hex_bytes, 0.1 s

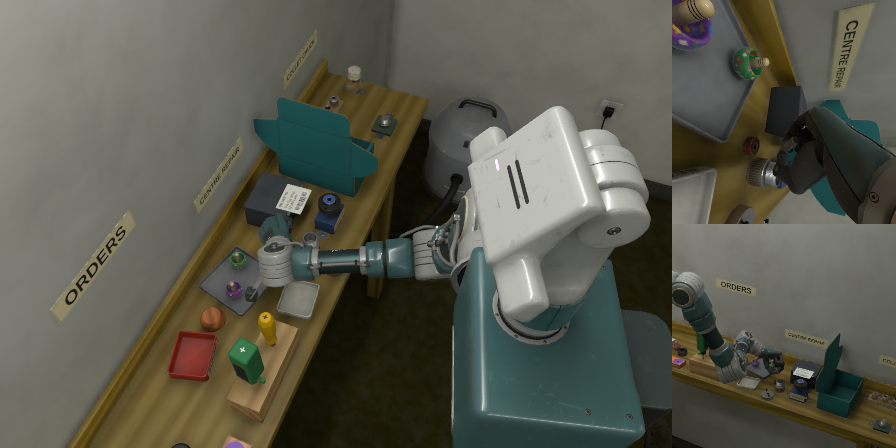R -110 1127 787, 46 74 49, -67 -7 74, 1, tips 18 35 106, 19 55 108, 6 45 63, -10 43 56, -22 41 51. Base. Camera 1185, 0 81 59, 100 0 0

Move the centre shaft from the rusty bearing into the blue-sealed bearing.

76B8197FC7F78E081DFFF8008008008008008008008008008017F180F800800800800800800
